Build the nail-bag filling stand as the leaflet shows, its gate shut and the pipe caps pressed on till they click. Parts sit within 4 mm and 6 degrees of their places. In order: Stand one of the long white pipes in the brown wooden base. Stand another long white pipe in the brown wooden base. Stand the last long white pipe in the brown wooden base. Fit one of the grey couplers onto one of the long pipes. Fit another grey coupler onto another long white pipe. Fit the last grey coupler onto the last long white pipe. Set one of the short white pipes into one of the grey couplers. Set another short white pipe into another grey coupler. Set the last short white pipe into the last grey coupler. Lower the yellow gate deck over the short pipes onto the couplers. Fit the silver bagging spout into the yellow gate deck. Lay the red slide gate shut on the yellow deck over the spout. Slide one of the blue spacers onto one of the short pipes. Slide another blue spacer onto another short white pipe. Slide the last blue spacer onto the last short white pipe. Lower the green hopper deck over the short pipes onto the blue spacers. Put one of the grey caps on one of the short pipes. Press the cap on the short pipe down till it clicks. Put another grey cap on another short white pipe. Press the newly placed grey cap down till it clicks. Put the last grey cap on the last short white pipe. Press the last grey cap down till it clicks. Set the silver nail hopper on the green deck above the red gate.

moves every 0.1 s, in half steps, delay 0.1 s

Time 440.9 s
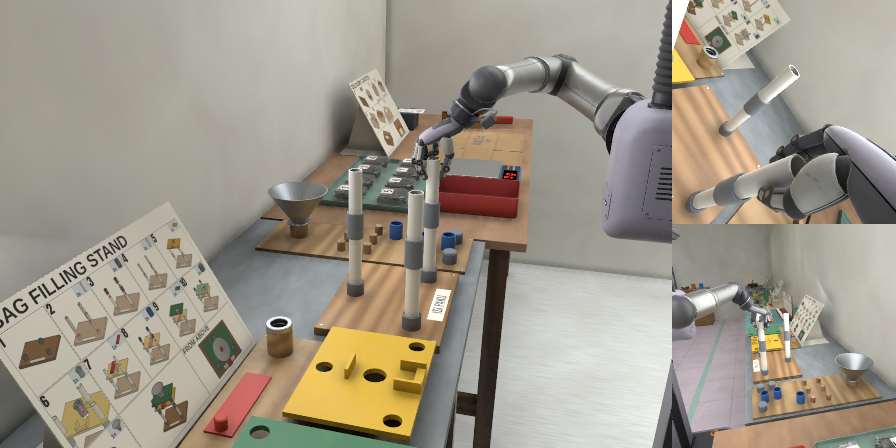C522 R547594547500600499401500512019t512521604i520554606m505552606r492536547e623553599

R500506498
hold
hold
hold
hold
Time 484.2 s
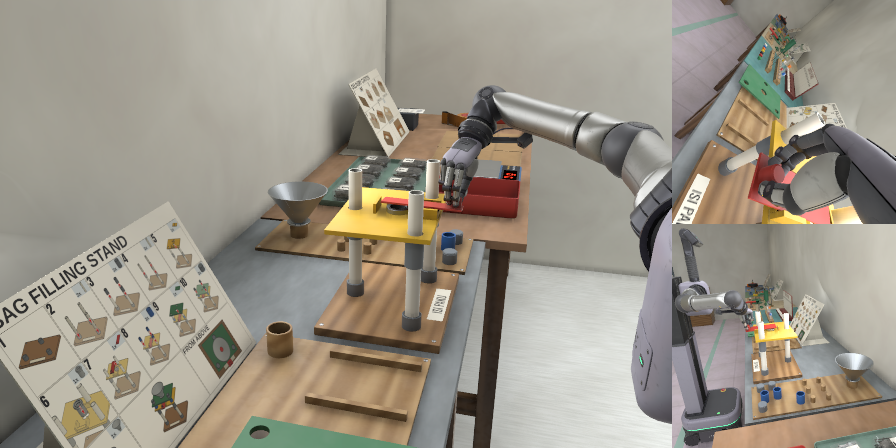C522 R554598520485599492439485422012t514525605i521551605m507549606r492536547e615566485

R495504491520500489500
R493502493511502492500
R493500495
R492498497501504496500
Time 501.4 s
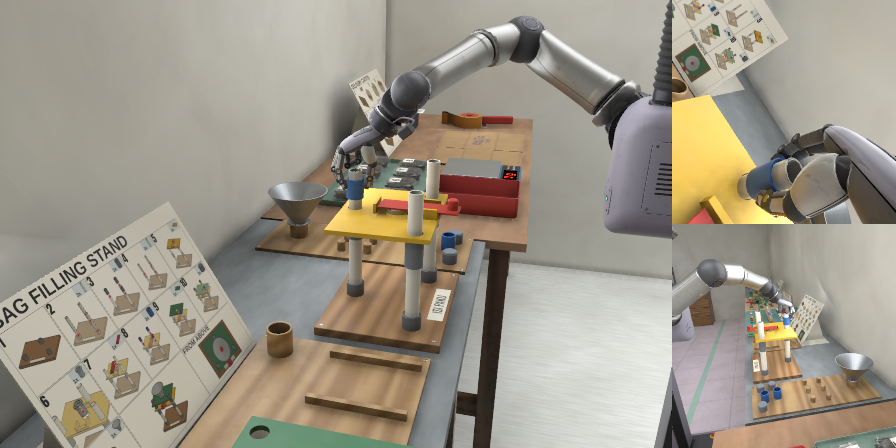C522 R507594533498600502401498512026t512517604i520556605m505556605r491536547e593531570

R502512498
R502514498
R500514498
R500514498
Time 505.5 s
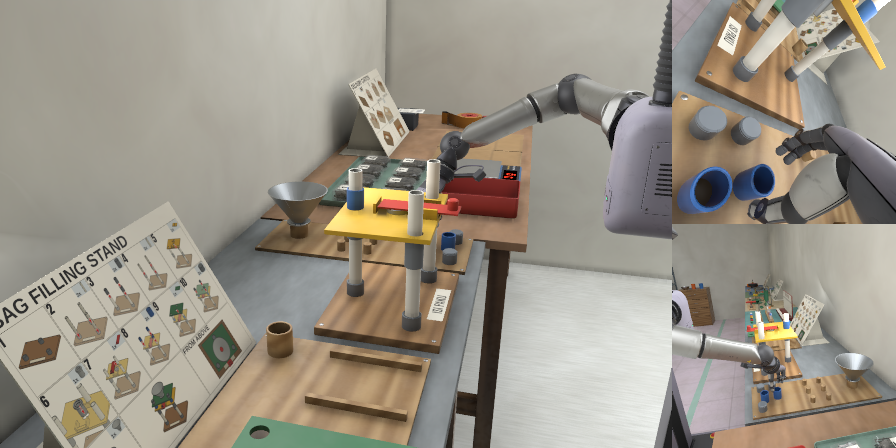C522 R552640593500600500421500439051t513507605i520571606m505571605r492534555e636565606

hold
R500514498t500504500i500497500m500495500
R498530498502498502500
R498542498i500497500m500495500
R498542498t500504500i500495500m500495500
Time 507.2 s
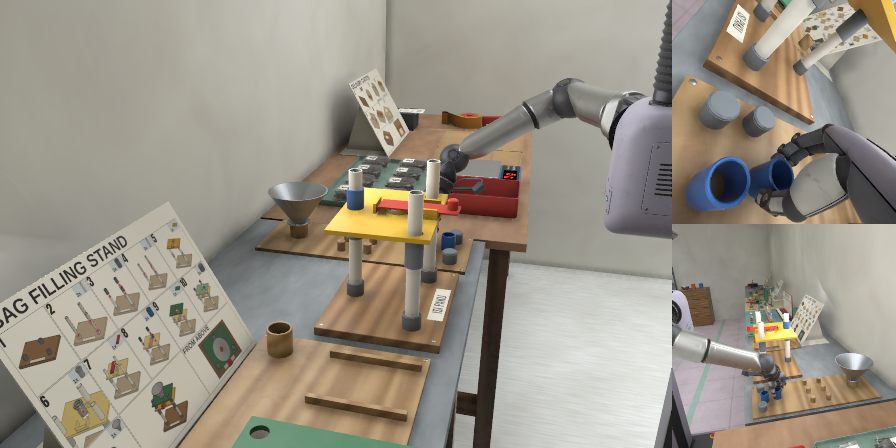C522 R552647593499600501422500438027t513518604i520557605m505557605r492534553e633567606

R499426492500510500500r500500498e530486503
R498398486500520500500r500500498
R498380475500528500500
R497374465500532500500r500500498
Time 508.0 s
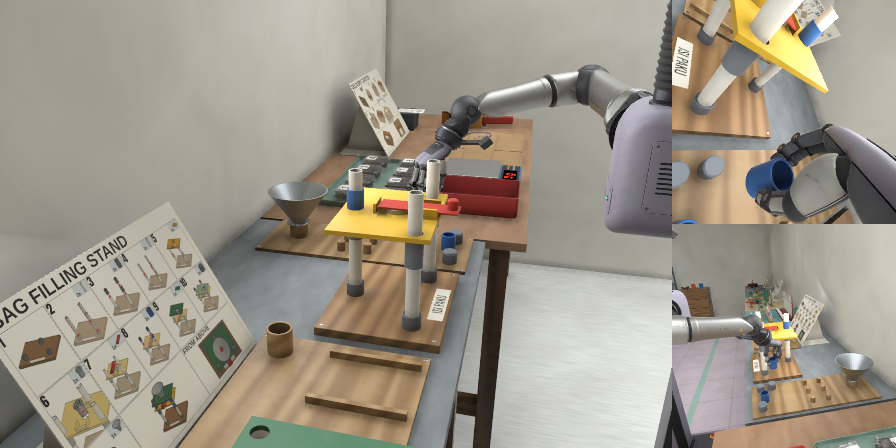C522 R551614584499600501408500460027t513518604i520557605m505557605r492534549e644560606

R493384430498536500500
R493386428500536500500
R492388424500536500500r500501499e470444487
R492390422500536500500e462438482
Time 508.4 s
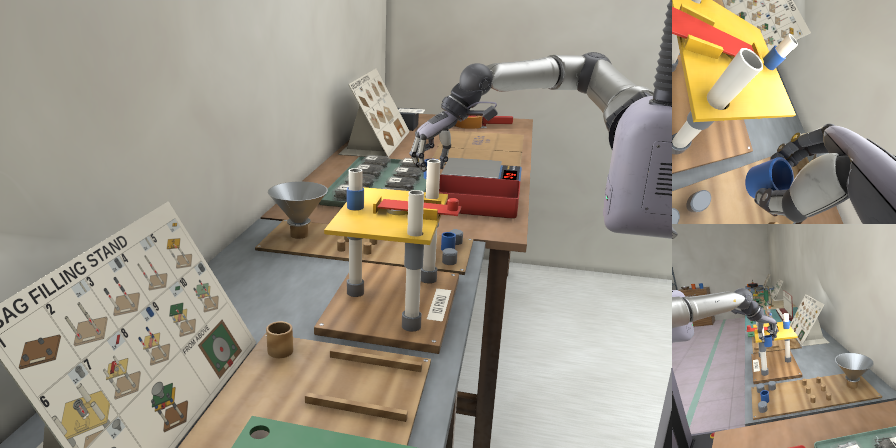C522 R550595573500600501402500480027t513518605i520557605m505557605r492535547e643553605

R493392418498536500500
R491396416498534500500
R491404414498532500500
R491418416500530500500
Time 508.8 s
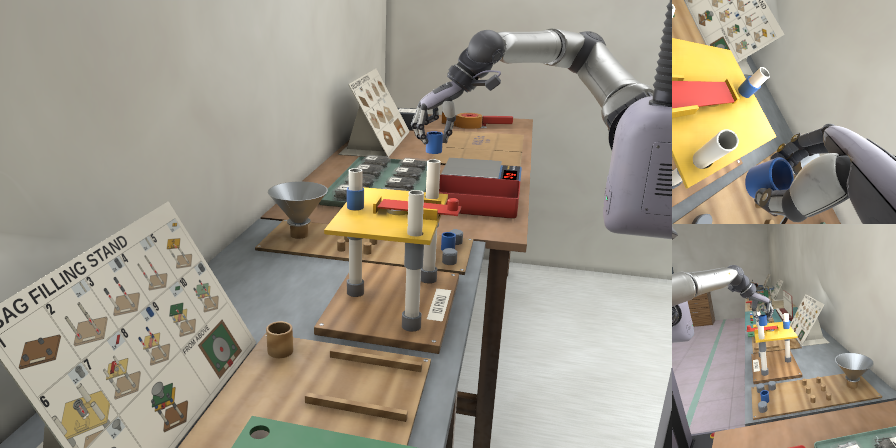C522 R549577560500600500400500501027t513518605i520557605m505557605r492536546e636541601

R493452426500522500500
R495488441
R496522463
R497538483e486508502
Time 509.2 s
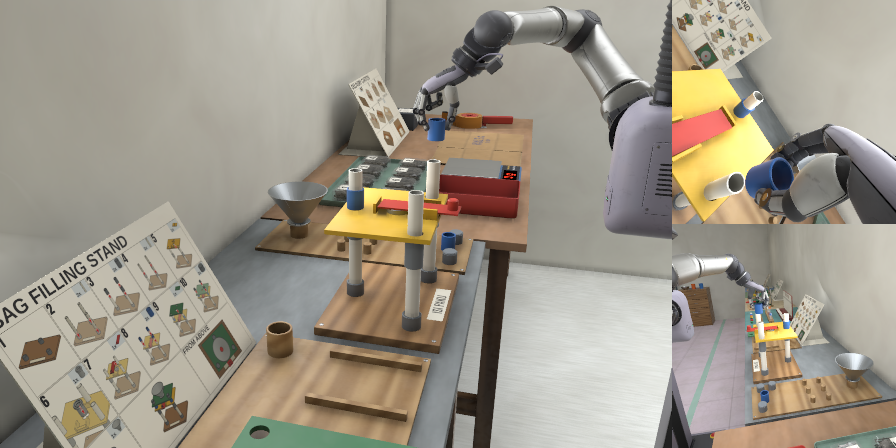C522 R548569548500600501401500513027t513518605i520557605m505557605r492536546e629530594

R499532494
R500518498
hold
R501500496
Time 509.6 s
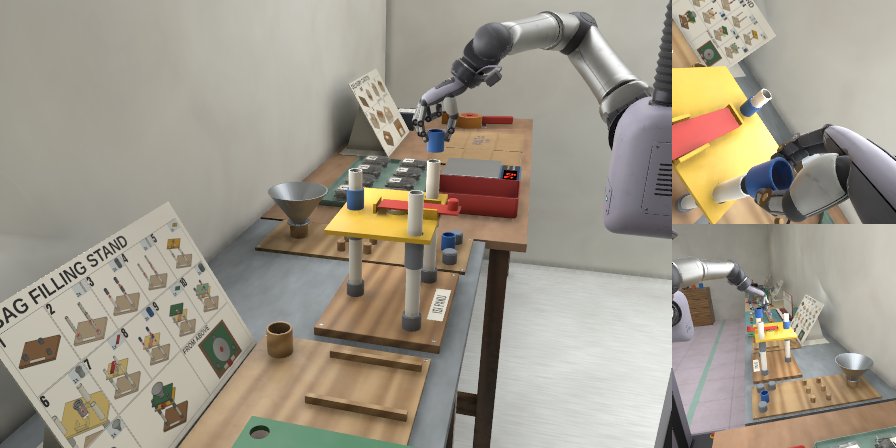C522 R547574547500600500401500512027t513518605i520557605m505557605r492536546e627531594

hold
hold
R498502498
R498506500502500502500
R496510499504500503500
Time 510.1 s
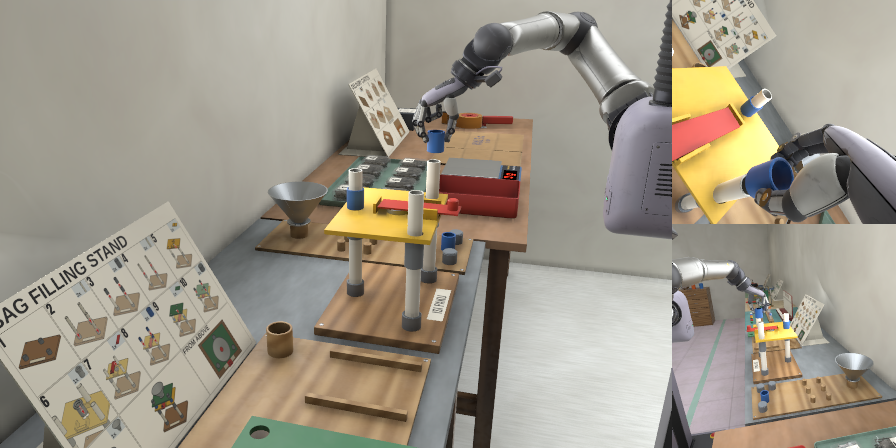C522 R547574547500600500401500512027t513518605i520557605m505557605r492536546e627531594

R498512500
R498512498
R500514498
R500514498
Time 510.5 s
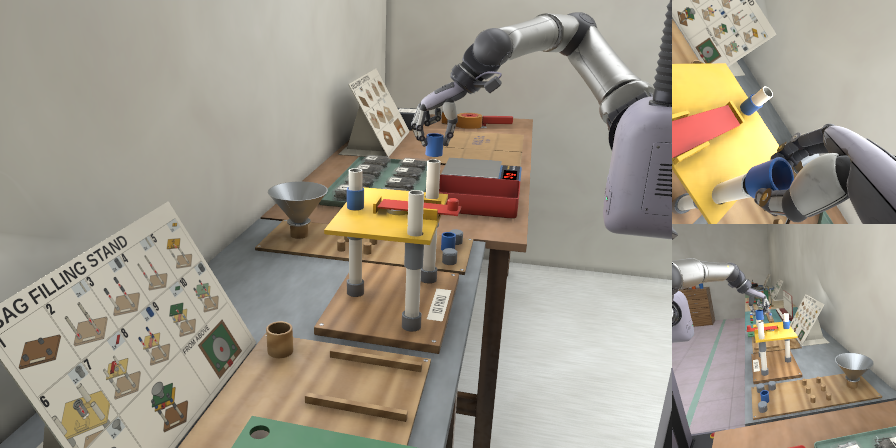C522 R547576547499600502401499512027t513518605i520557605m505557605r492536546e627531595

R500514498
R501514496
R499514496
R501514496
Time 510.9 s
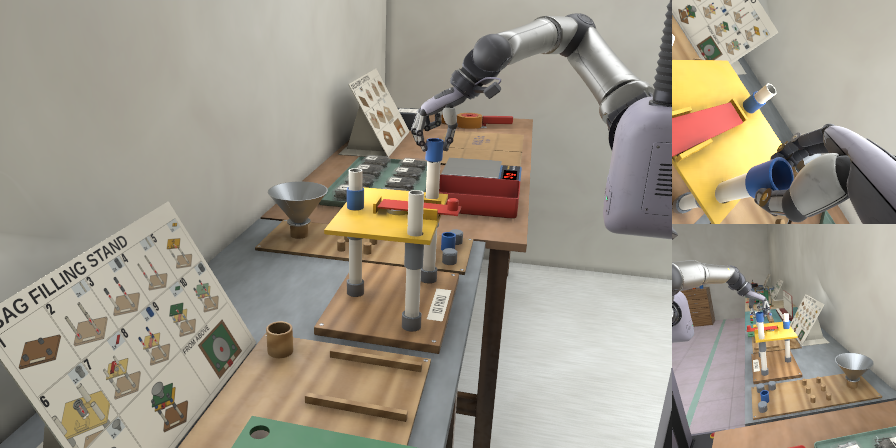C522 R547579547499600502401499512027t513518605i520557605m505557605r492536546e627532595

R500512498
R500512498
R500512498
R500514498
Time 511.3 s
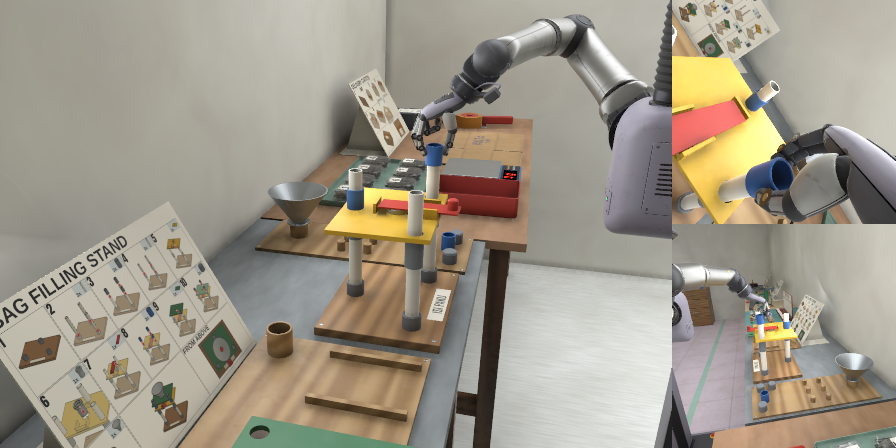C522 R547581547499600502401499512027t513518605i520557605m505557605r492536546e626532595

R501514496
R499514496
R498512498
R500514498
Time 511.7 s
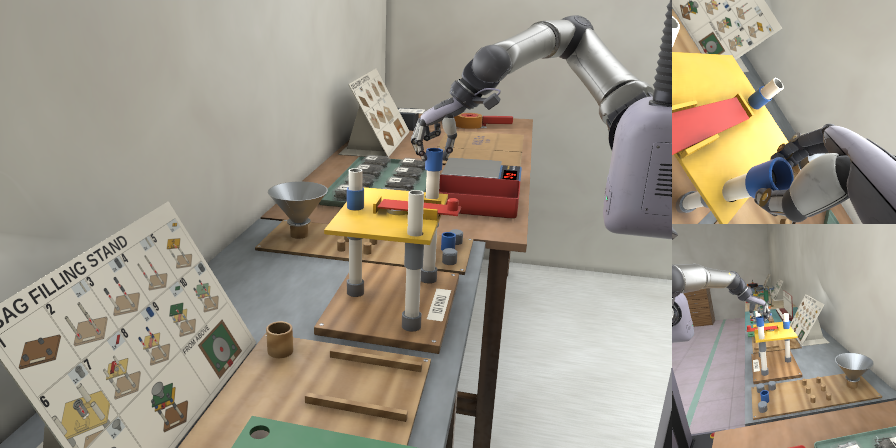C522 R547584547499600502401499512027t513518605i520557605m505557605r492536546e626533595

R500514498
R500514498
R500514498
R501514496
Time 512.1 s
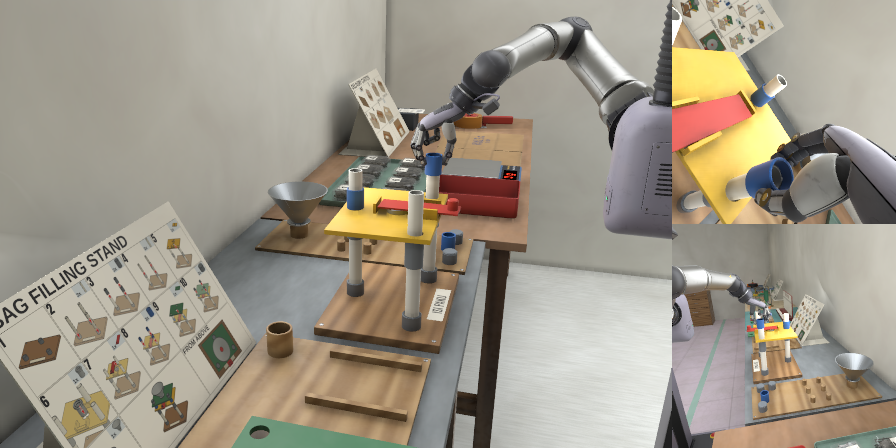C522 R547586547499600502401499512027t513518605i520557605m505557605r492536546e626533596

R501514496
R501512496
R500512498
R500512498
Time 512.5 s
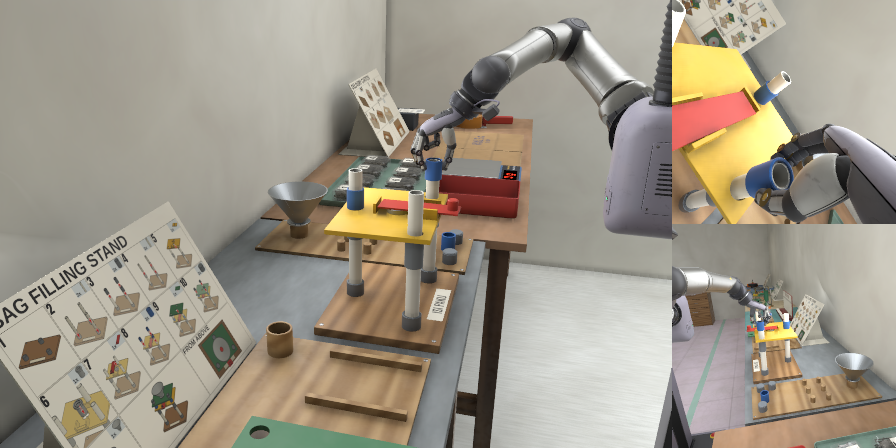C522 R547589547499600502401499512027t513518605i520557605m505557605r492536546e625534596

R500514498
R498514498
R499514496
R501514496e493510505
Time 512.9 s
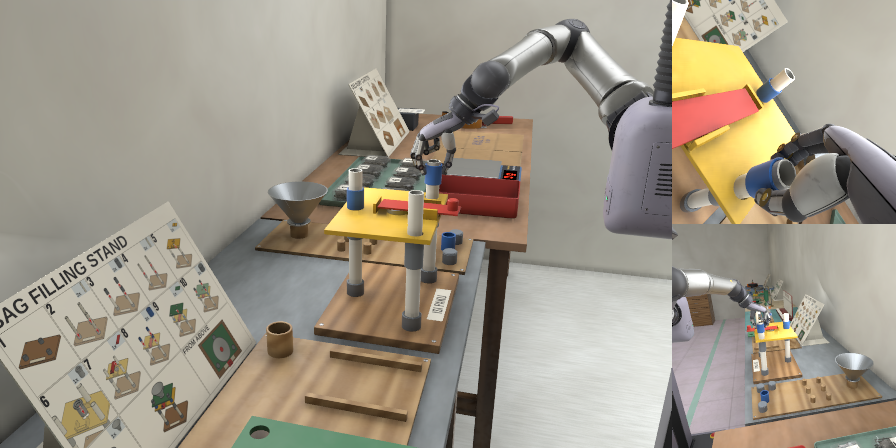C522 R547591547499600502401499512027t513518605i520557605m505557605r492536546e625535596

R501514496
R500512498
R500514498
R500512498
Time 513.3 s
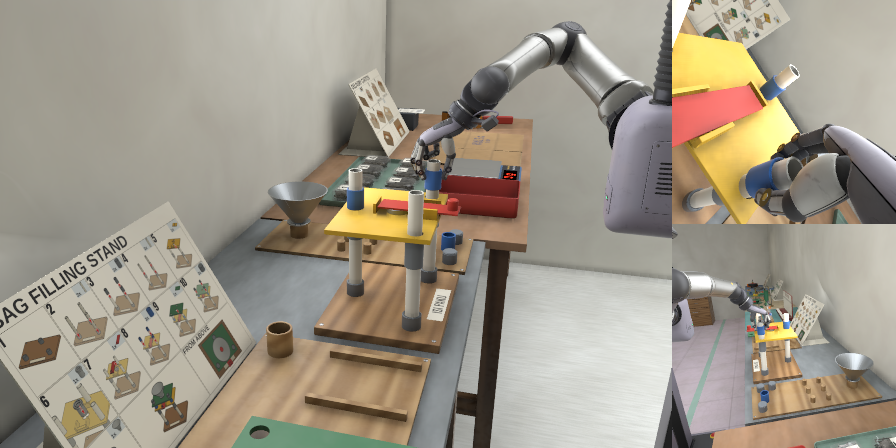C522 R547594547499600502401499512027t513518605i520557605m505557605r492536546e623536597

R500514498
R500514498
R500514498
R500512498
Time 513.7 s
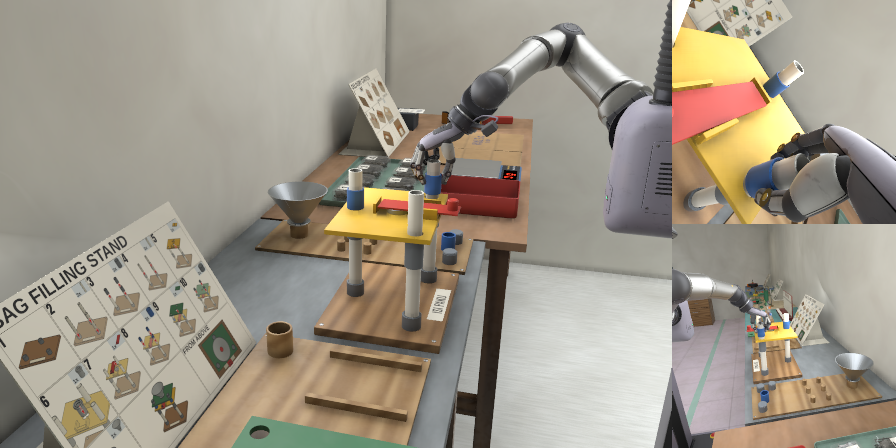C522 R547596547499600502401499512027t513518605i520557605m505557605r492536546e623537597

R501512496
R501510496
hold
R500504498
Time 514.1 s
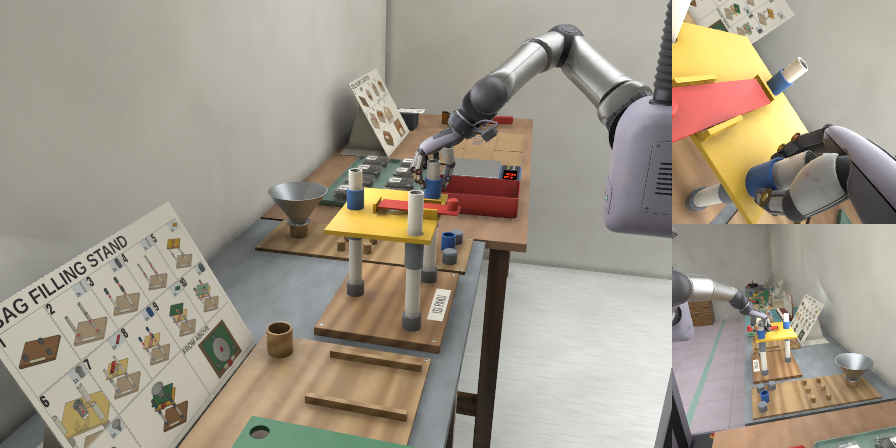C522 R547598547499600502401499512027t513518605i520557605m505557605r492536546e622537597

R500502498
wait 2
R500500498t500509498i499495499m500495498
R500496498t500502500i500499500m500499500
R500478498t500499500i500501500m500501500
R500456498t500498500i500503500m500503500
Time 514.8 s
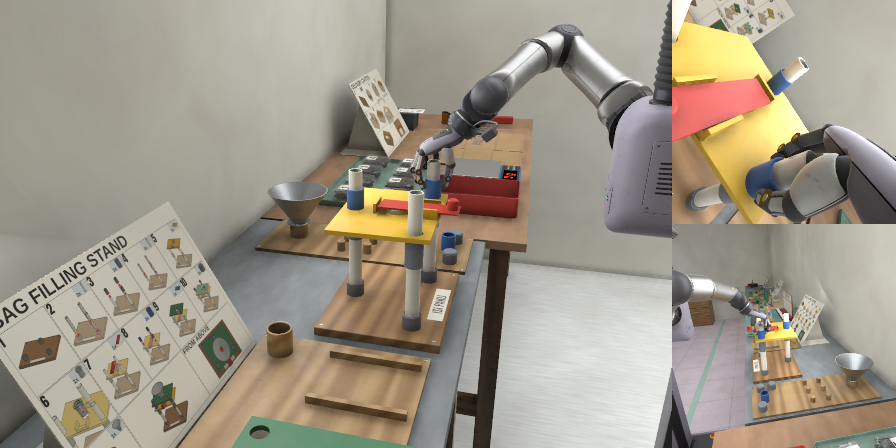C522 R547598547499600502401499512028t513516605i521557606m505557605r492536546e622537597

R498424498t500497500i500504500m500504500
R500402498t500494500i500508500m500508500r500499501
R505402509t500491500i500511500m500511500r500499504e529482496
R513420522500502500500t500494500r500498505e536496506
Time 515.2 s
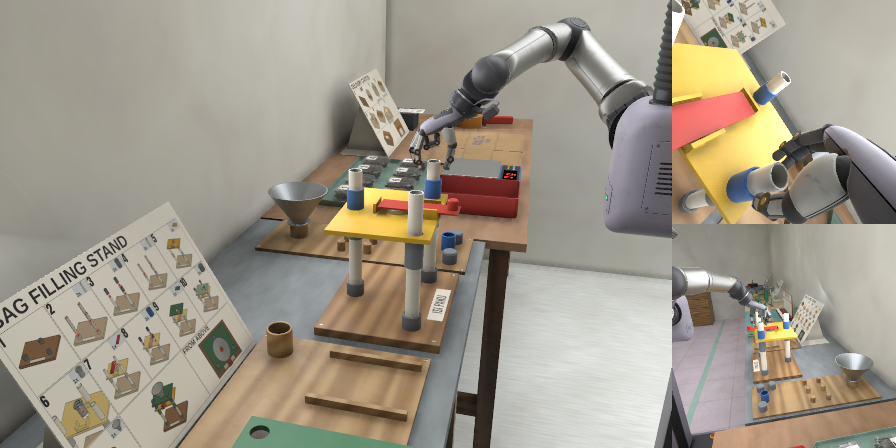C522 R547586547499600502401499513039t513512605i521564606m505564606r492535547e625534596

R523464548500504500500r500498505e547524522
R531506572500506500500i499502500r500500505
R537546587498508498500
R540568593500508498500
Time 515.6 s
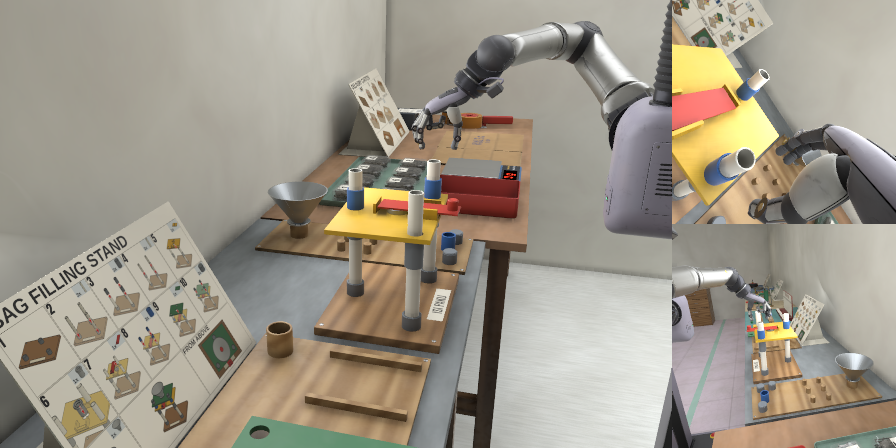C522 R551581556499600502401498515051t513507605i520571606m505571605r492534554e632536598

R540582591500508498500r500500501
R539590587500508500500
R536594583500510500500
R534598578500510500500
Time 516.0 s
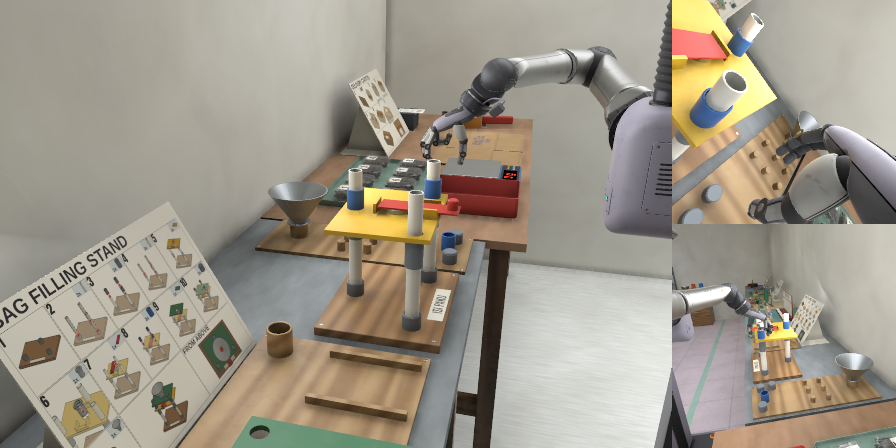C522 R557594572499600501402499519051t513507605i520571606m505571605r492534555e645550604

R533604574500510498500
R530610567500508498500
R525616559500508498500
R521620550500508500500
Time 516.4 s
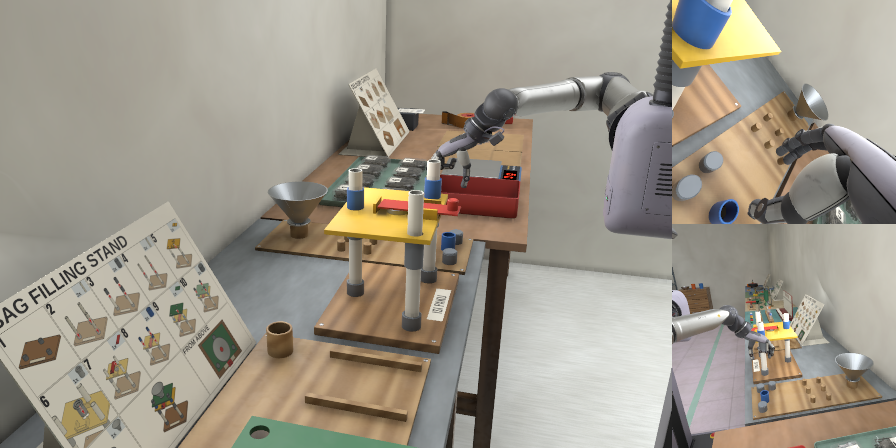C522 R563612584500600500403500525051t513507605i520571606m505571605r492534555e655564606

R517620535500508500500
R510616524500506500500
R506596511
R503572505
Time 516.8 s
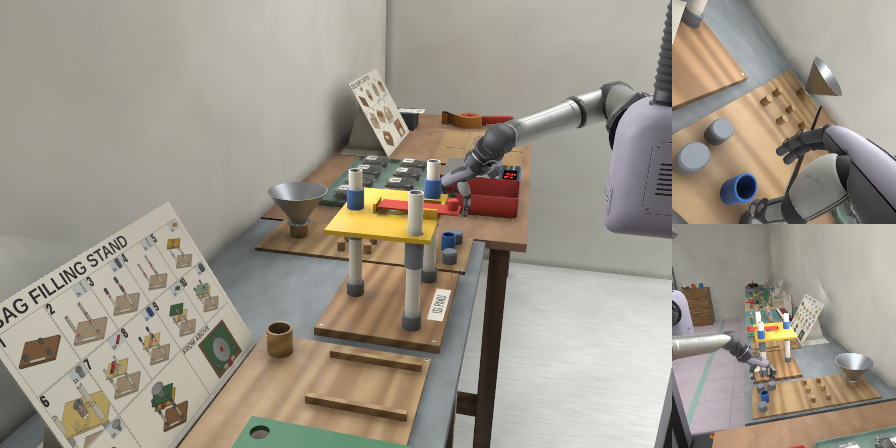C522 R566632591500600500404500529051t513507605i520571606m505571605r492534555e658569605

R502542500
R500520498
hold
hold
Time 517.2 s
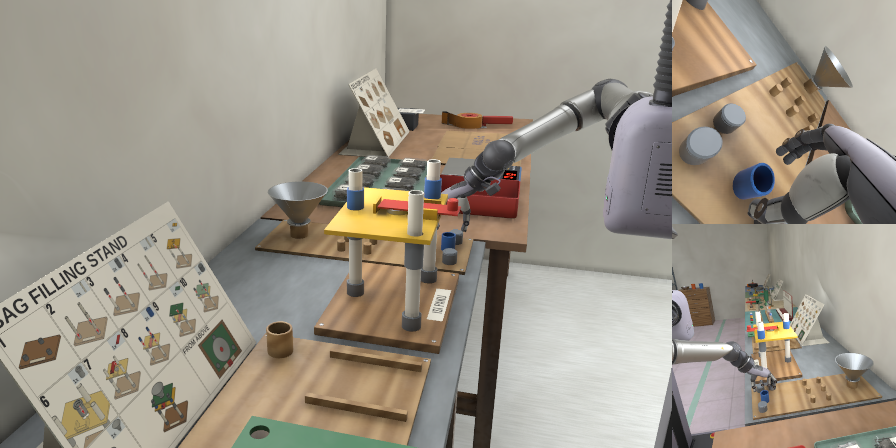C522 R566640591500600500404500529051t513507605i520571606m505571605r492534555e655568606

hold
R498514500t500504500i500497500m500496500
R496528501500502500500i500496500m500495500
R496542501t500505500m500495500
R496542499t500504500i500495500m500495500
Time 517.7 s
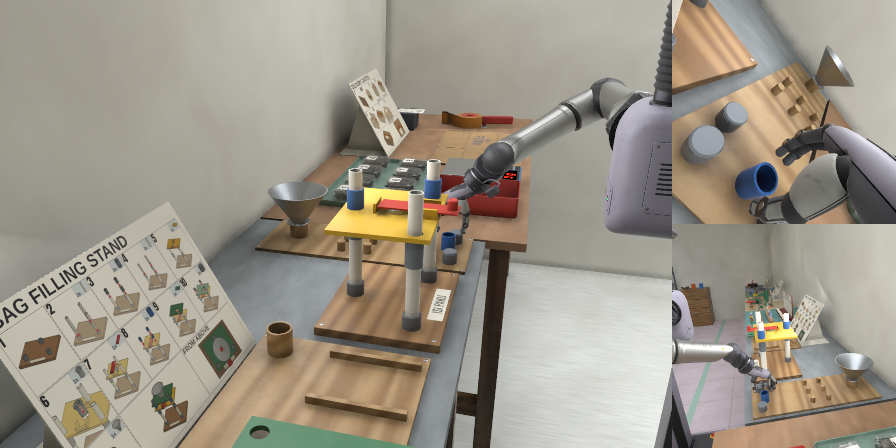C522 R566642591500600500404500529046t513510605i520569606m505568605r492534555e654567606

R498530498t500504500i500495500m500495500
Rt500504500i500495500m500495500
Rt500504500i500494500m500495500
Rt499504500i500494500m500494500
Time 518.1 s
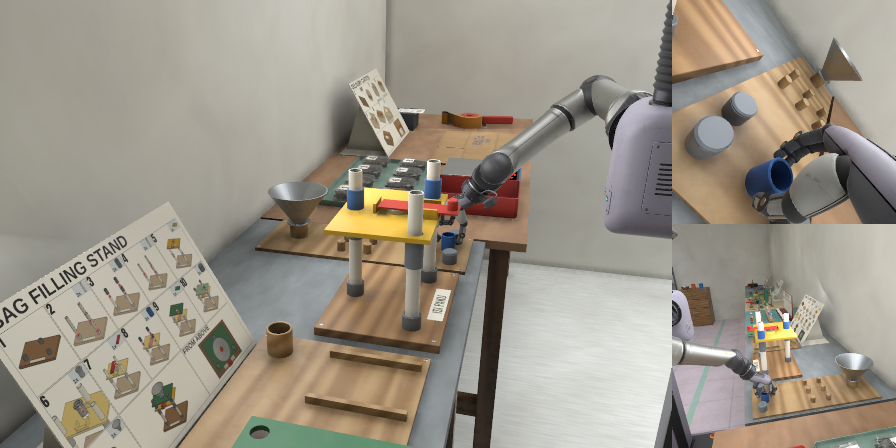C522 R565647591500600500405500530036t513514605i520563606m505562605r492534555e649566606

Rt499504500i500494500m500494500
Rt499500500i500493500m500499500
Rt500504499i500497499m500498499
Rt501510498i500497498m500496498r500500499
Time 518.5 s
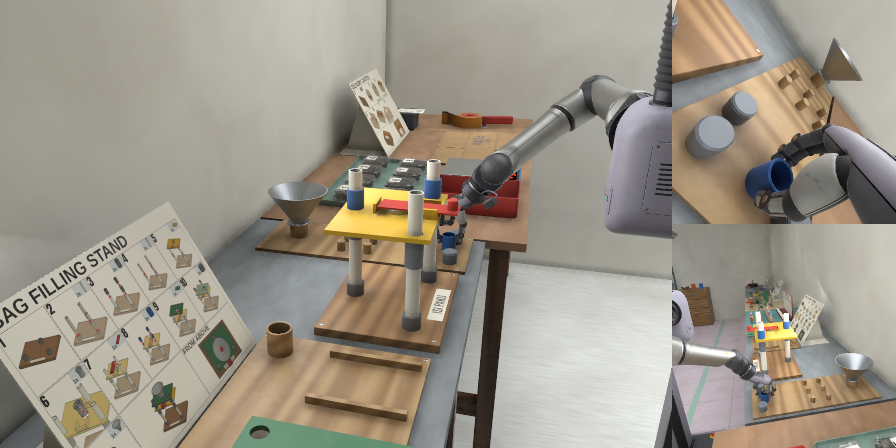C522 R565647591500600500405500530029t512516605i520557606m505557606r492534555e649566606

Rt502516497i499495498m500494498r500500497
R500496498t501512498i499495499m500495499
R500478498t501511498m500495498
R500452498t501510498r500500498
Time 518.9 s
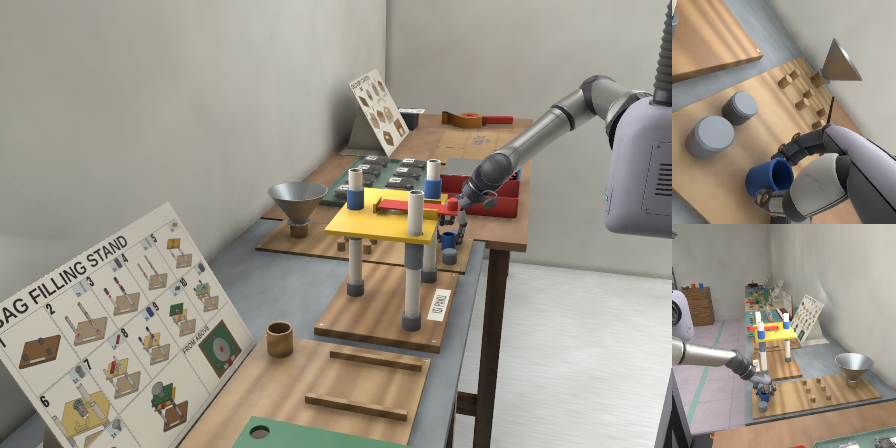C522 R565647591500600500405500530027t513517604i520557605m506557606r492534553e649566606

R499418496500498500500r500500498
R499390494
R498370490500496500500t501511498r500500498
R496362487500496500500
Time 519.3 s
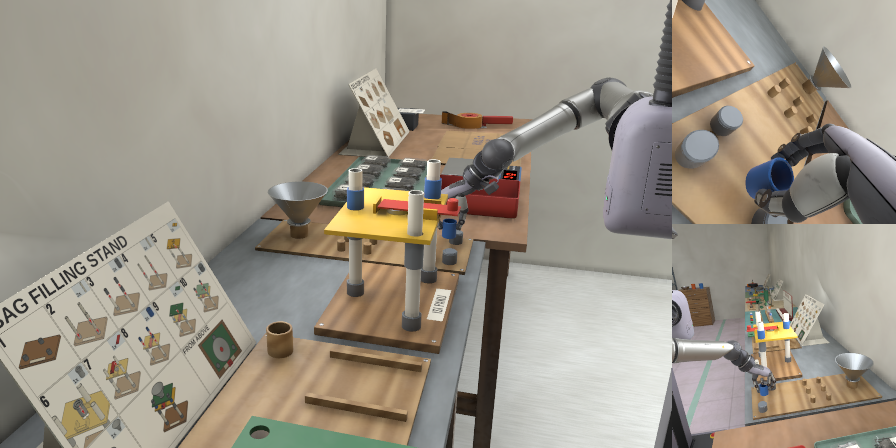C522 R565636591500600500404500529027t513517604i520557606m506557605r492534551e656568605

R495360481500494500500t501512497i499494498m499494498r500501498
R492360476500494498500t501514497i499493498r500501498
R491362468500494498500t501515497m500493498
R488362462500494500500m500493498r500501499
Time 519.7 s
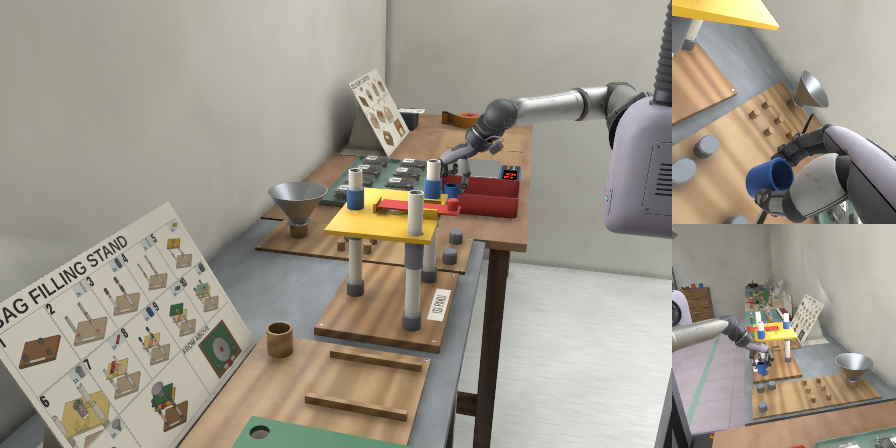C522 R564613589500600500404500527027t513517604i520557605m505557605r492535548e659569605

R483368451500494500500
R479372442r500501499
R475380429500496500500e446412494
R471388416500496500500
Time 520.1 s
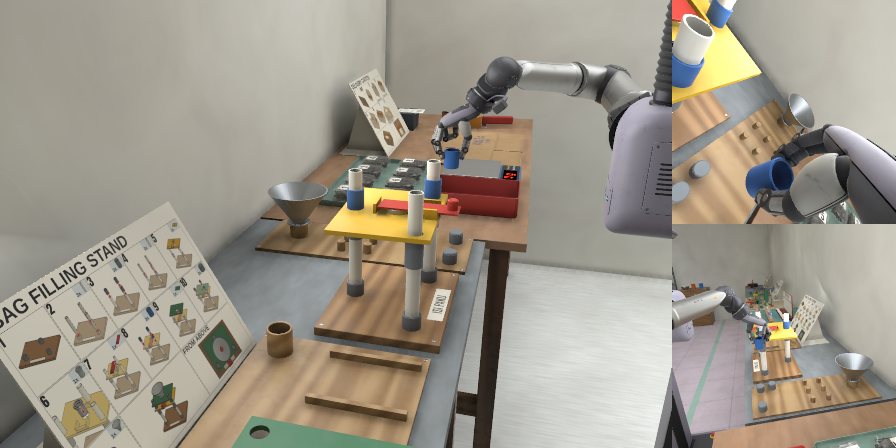C522 R562591582500600500403500523027t513518604i520557605m505557605r492536547e653558605

R466402404500494500500
R462412393500494500500
R459426384500494500500
R456438378500494500500
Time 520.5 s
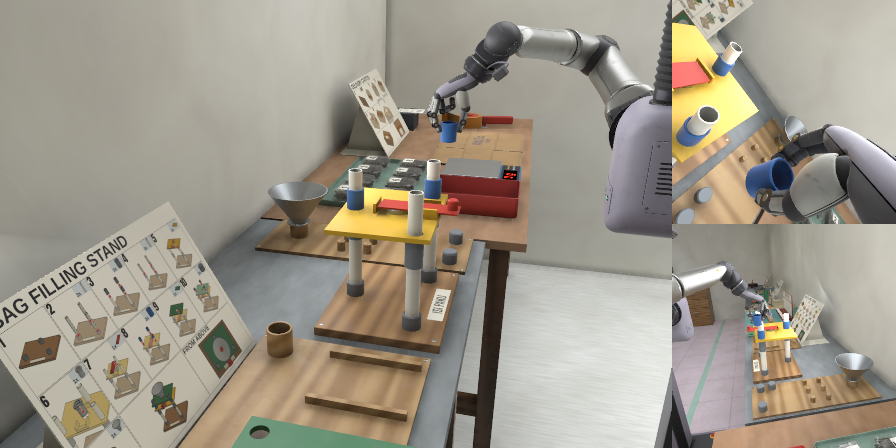C522 R557573567500600500402500521027t513518604i520557605m505557605r492536547e643541602

R455452374e420418441
R454462369500494500500e417428434
R454472367e416436426
R454478365498494500500e418442418
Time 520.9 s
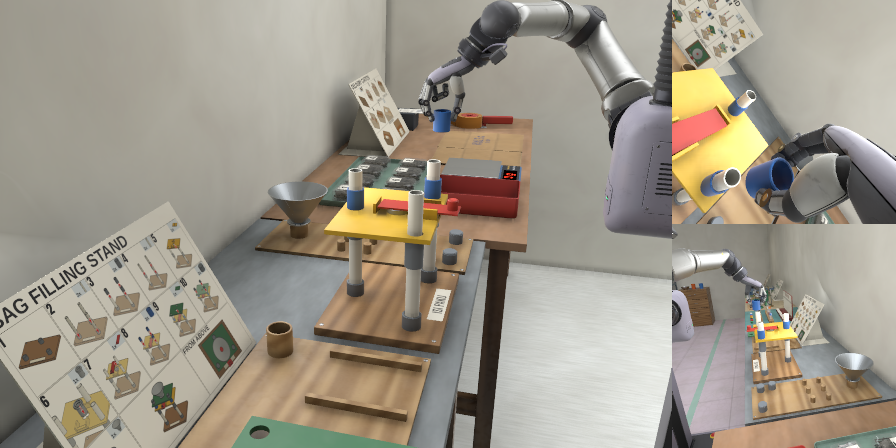C522 R549564547500600501402500518027t513518604i520557605m505557605r492536547e629526592

R454486365498494502500e419450412
R452494365500494502500e419460408
R452504365500494502500e420470402
R454518367e422482401
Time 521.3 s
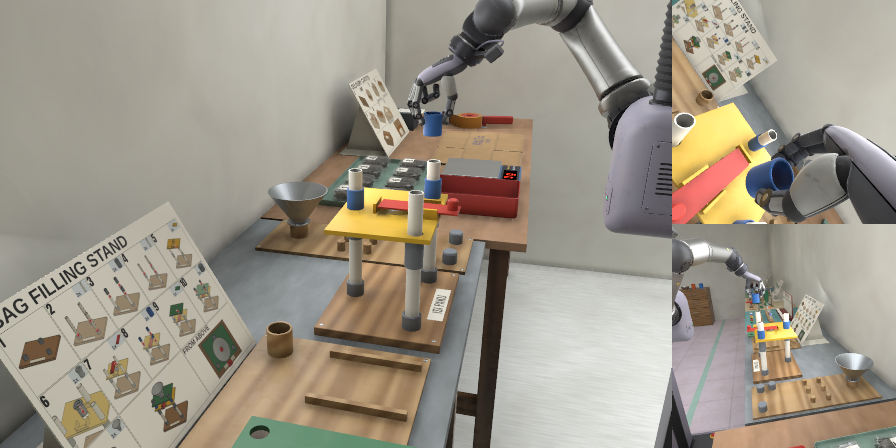C522 R541561524500600500401500515027t513518604i520557605m505557605r492536547e615517577

R458538378500496500500e430494406
R466556395e436504417
R477564430
R487560464
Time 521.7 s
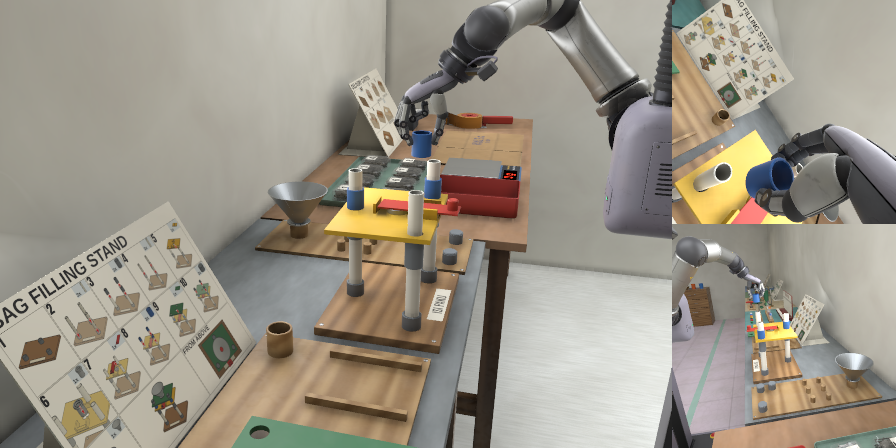C522 R534566504501600501401500513027t513518604i520557605m505557605r492536547e603515561

R498540490
R502520498
hold
hold
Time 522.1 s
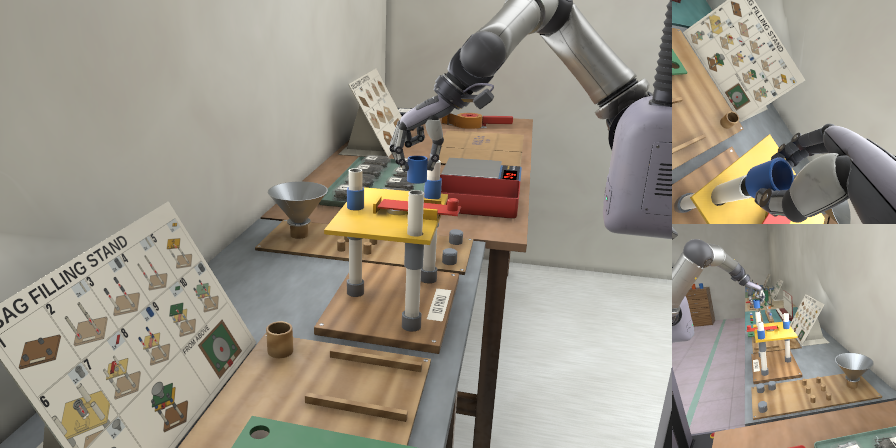C522 R532574499500600501401500512027t513518604i520557605m505557605r492536547e599516557

hold
hold
R500502502
R500508502502500502500
R500512502
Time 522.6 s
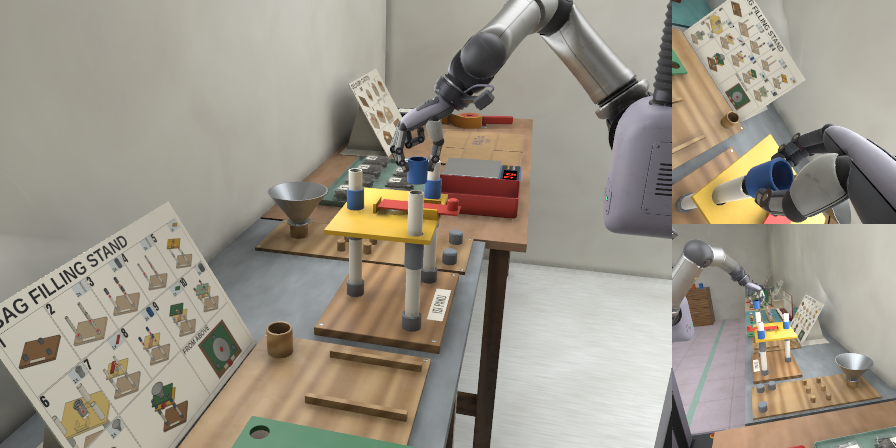C522 R533575499500600501401500512027t513518604i520557605m505557605r492536547e599516557

R500514500
R500512500
R500512498
R500512498
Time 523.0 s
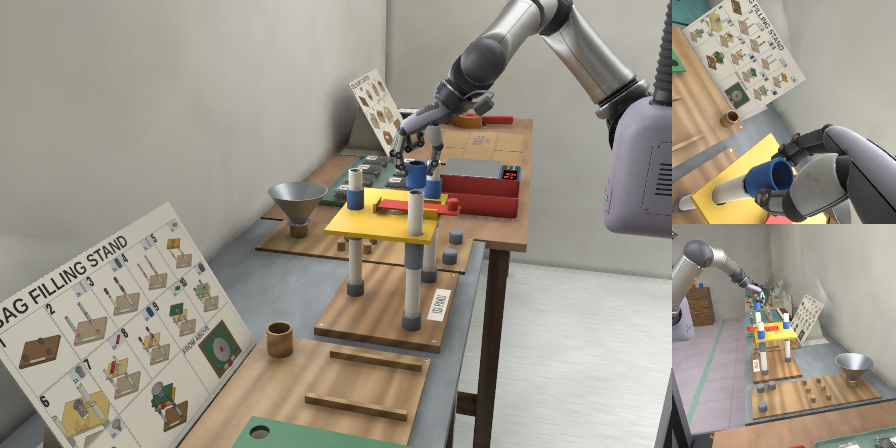C522 R532577500499600501401499512027t513518604i520557605m505557605r492536547e599516557

R500514498
R500514498
R500514500t500514497
R500514500
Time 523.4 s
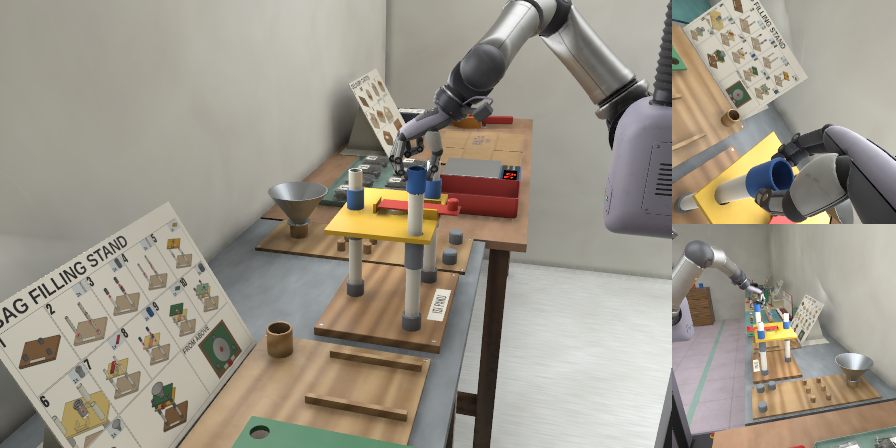C522 R532579499499600501401499512027t513518604i520557605m505557605r492536547e598517557

R500514500
R500514498
R500512498
R500512498
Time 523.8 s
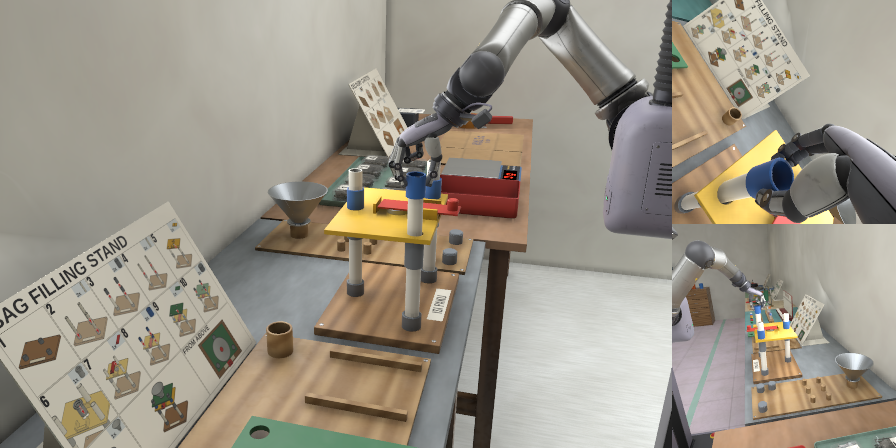C522 R532582500499600501401499512027t512518604i520557605m505557605r492536547e598517556

R500512498e494508501
R502514498e491508503
R502514498
R500514500
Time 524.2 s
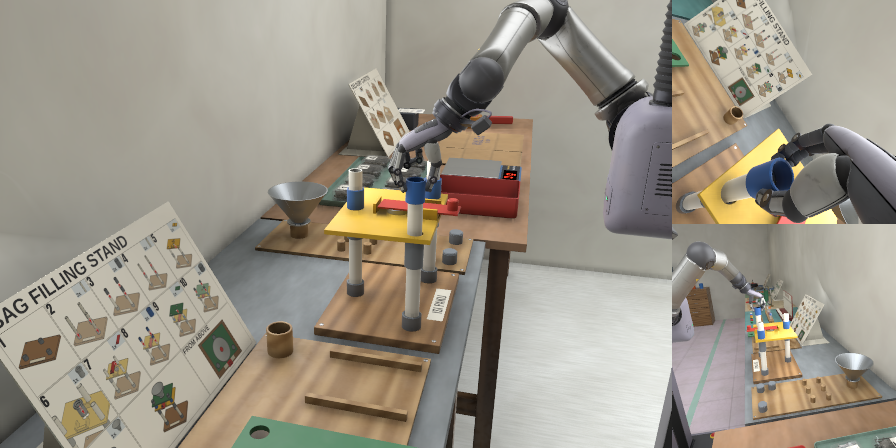C522 R532584499499600501401499512027t512518604i520557605m505557605r492536547e597518556

R500514498
R500514498
R500512498
R500512500
